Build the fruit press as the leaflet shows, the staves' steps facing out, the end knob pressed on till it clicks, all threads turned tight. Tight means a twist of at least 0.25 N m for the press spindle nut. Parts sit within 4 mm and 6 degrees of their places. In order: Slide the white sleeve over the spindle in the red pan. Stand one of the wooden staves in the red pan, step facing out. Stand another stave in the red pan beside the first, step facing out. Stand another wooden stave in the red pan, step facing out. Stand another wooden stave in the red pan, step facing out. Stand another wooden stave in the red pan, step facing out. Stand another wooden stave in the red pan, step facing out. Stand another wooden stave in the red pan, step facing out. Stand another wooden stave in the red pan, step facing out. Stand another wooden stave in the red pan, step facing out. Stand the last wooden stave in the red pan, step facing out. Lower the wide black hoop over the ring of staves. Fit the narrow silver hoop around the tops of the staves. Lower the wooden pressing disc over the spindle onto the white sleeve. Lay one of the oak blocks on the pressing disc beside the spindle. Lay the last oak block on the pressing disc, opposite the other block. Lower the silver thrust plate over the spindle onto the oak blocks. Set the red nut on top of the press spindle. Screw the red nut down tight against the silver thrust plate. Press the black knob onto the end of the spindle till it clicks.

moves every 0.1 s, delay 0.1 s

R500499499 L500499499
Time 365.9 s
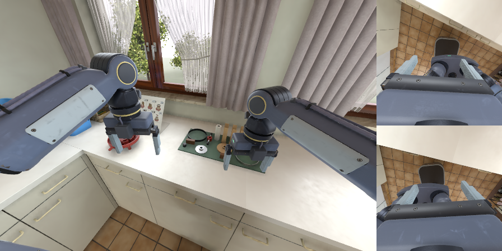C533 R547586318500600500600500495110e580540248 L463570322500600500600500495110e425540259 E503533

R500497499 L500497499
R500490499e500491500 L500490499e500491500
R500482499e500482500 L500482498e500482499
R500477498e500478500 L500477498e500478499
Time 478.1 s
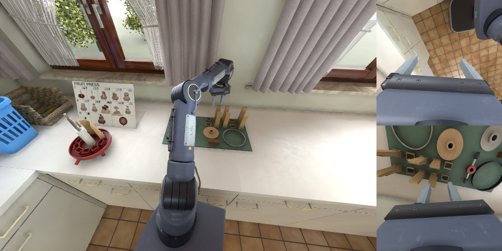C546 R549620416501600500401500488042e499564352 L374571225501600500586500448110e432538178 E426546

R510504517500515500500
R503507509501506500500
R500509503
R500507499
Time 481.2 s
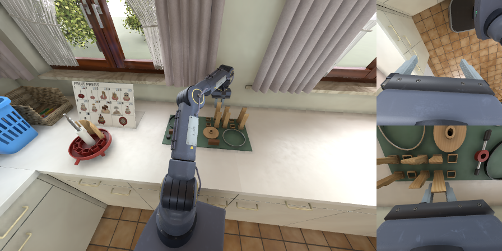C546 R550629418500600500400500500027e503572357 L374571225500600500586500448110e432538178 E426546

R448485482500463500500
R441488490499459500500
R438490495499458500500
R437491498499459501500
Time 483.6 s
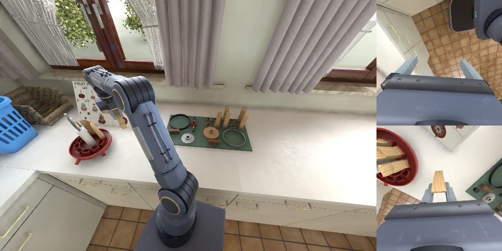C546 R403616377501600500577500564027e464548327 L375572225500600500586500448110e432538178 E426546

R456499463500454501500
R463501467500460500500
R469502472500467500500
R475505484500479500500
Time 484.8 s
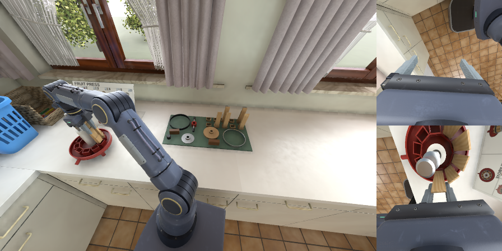C546 R375623360500600500510500600027e446559326 L375572225500600500586500448110e433538178 E426546

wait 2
R502500499
R503501499
R502503499
R501506500
R501512499
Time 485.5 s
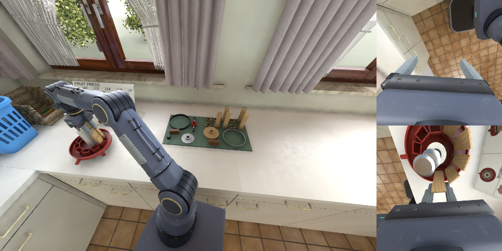C546 R376624360500600500510500600027e446559326 L375572225500600500586500448110e433538178 E426546

R501515499
R501512499
R501508499
R501504499
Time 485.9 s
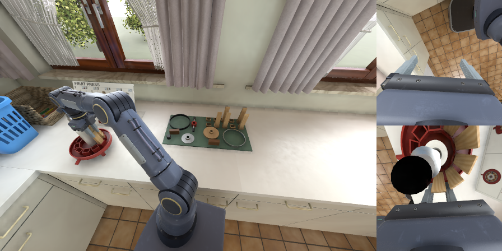C546 R376630360500600500510500600027e446559327 L375572225501600500586500448110e433538178 E426546

hold
hold
R501500500500500500510
R501500500500500500506
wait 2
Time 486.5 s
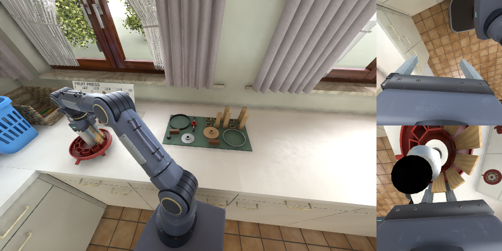C546 R376631360500600500510500600033e446560327 L375572225500600500586500448110e433538178 E426546

R501499499
hold
hold
hold
R507493499
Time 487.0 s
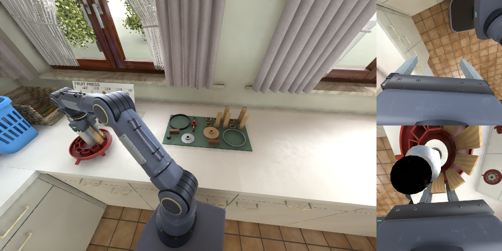C546 R376631360500600500510500599033e446560327 L375572225500600500586500448110e433538178 E426546

R514486498
R519484495
R519489492
R519495490
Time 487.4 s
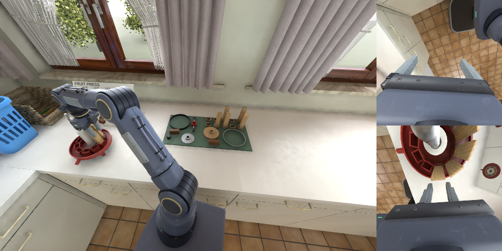C546 R381626359500600500510500599033e450555326 L375572225500600500586500448110e433538178 E426546

R518499489
R512500492
hold
hold
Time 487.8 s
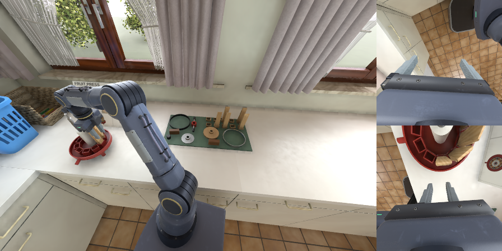C546 R387626356500600500510500600033e457550324 L375572225501600500586500448110e432538178 E426546

hold
B499500500
B491498500
B478496500
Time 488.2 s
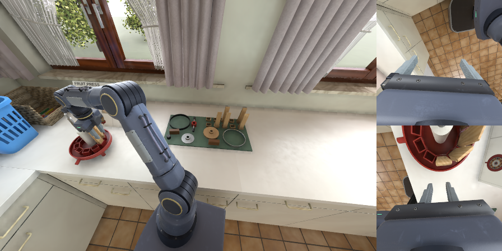C546 R387626356500600500510500600033e457550324 L375572225501600500586500448110e433538178 E426546

B469494500
B472494500
B485497500
hold
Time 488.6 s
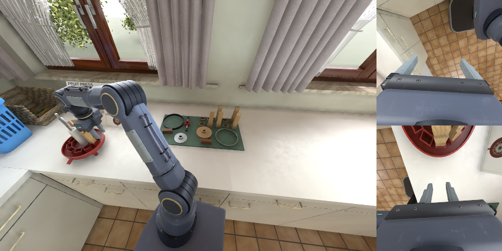C546 R387625356500600500510500600033e455550324 L375571225500600501586500448110e430538178 E426546

hold
hold
hold
hold
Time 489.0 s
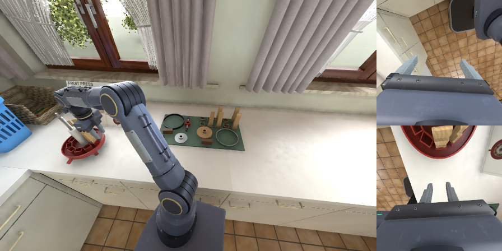C546 R387626356500600500510500600033e457550324 L375572225501600500586499448110e433538178 E426546

R501499499
hold
hold
hold
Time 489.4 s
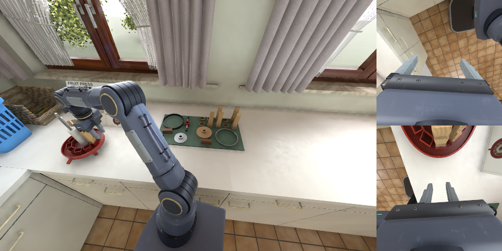C546 R387626356500600500510500600033e457550324 L375572225501600500586500448110e433538178 E426546

R509499503500501500509
R519500508500503500500
R533501518500511500500
R545501526500520500500
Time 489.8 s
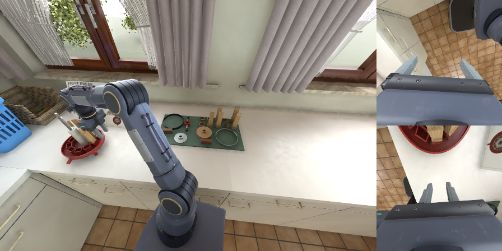C546 R392626358500600500514500599041e459549325 L375572225501600500586500448110e433538178 E426546

R552501532500529500500
R555501535500535500500
R555500535500538500500
R554500535500539500500
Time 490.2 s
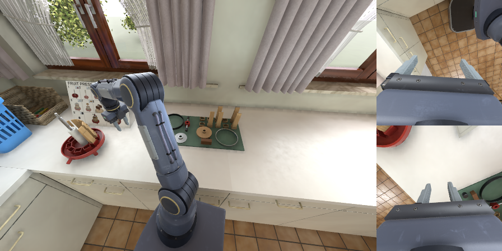C546 R414627372500600500556500583042e471544325 L375572225501600500586500448110e432538178 E426546

R555500534500541500500
R555499533500542500500
R556498532501542500500
R557498531501542499500
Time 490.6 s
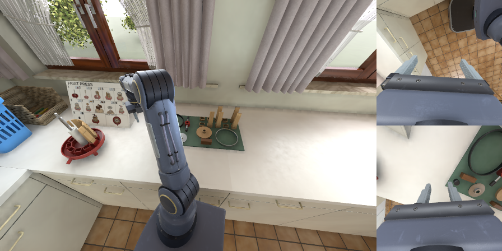C546 R437627387499600499593501536042e479543326 L375572225501600500586500448110e432538178 E426546

R557498528500542499500
R558498527500543500500
R558498524500543500500
R560497523500544500500
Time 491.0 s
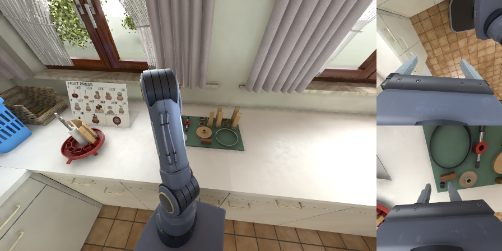C546 R461627399500600500596500474042e482543328 L375572225501600500586500448110e432538178 E426546

R560497520500544500500
R560497518501543500500
R561497516501543499500
R562496514500544499500
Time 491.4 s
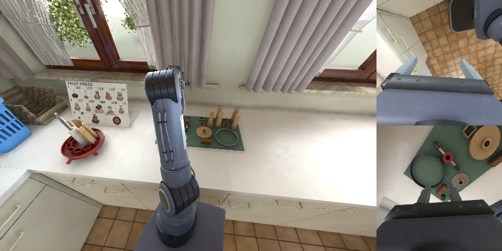C546 R487626408499600500560500420042e484546332 L374572225501600500586500448110e432538178 E426546

R561496511500543500500
R563496509500544500500
R562495506501543500500
R564495504501544499500
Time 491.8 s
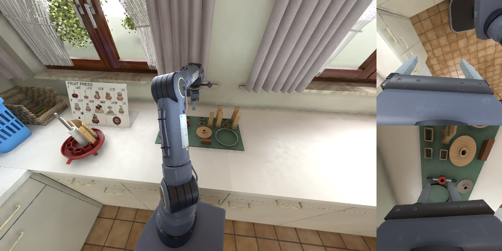C546 R513625413500600499500499400042e487551340 L374572225501600500586500448110e432538178 E426546

R564495501500544500500
R562496498500543500500
R562495495500543500500
R562495493501543500500
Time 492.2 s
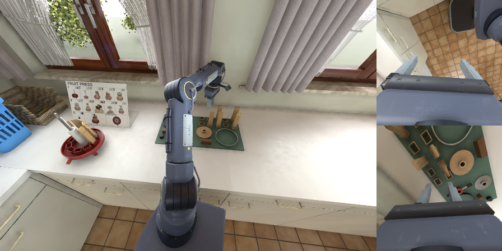C546 R540623414500600500439499421042e494560348 L374572225501600500586500448110e432538178 E426546

R564495490501544499500
R563496487500543499500
R558497485500540500500
R554498483500537500500
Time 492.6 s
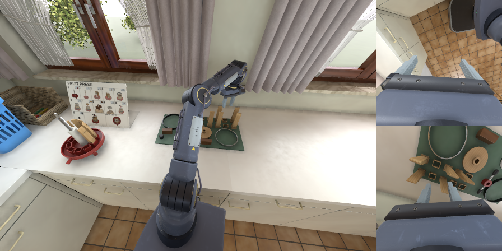C546 R566621410500600500404500473042e509569354 L374572225501600500586500448110e432538178 E426546

R540500486501527500500
R526503489501518500500
R512506494500509499500
R503509498
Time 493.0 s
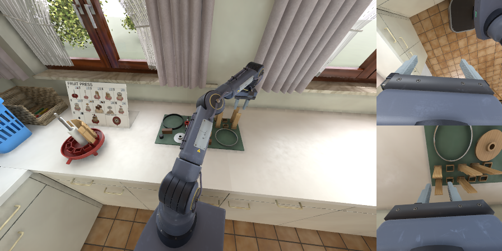C546 R581622404499600500400499509042e523575353 L374571225500600500586500448110e431538178 E426546

R500507499500500500500
hold
hold
hold
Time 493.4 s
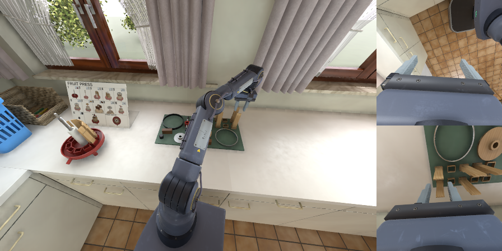C546 R581625404500600500400500510042e523576354 L374571225500600500586500448110e432538178 E426546

hold
hold
hold
R499499499
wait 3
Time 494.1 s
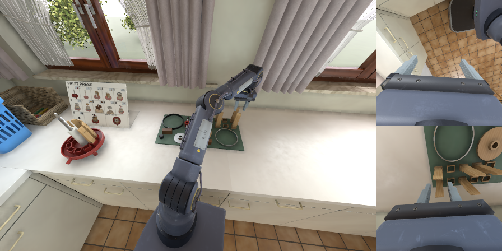C546 R581624404500600500400500510042e523576354 L374572225500600500586500448110e432538178 E426546

R501508499
R501518498
R500528498
R500531498
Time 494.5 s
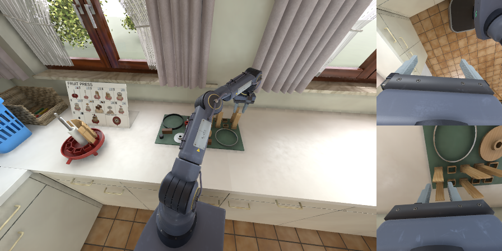C546 R581630404500600500400500510042e522577354 L374571225500600500586500448110e432538178 E426546

R500527499
R501517499
R500508499
hold
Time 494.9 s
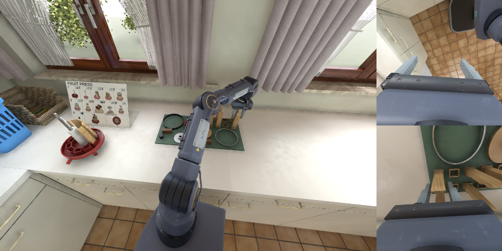C546 R581640404500600500400500510042e520579356 L374571225500600500586500448110e432538178 E426546

hold
R501498499501501500460
R501499499500501500460
R500499498500500500460
hold
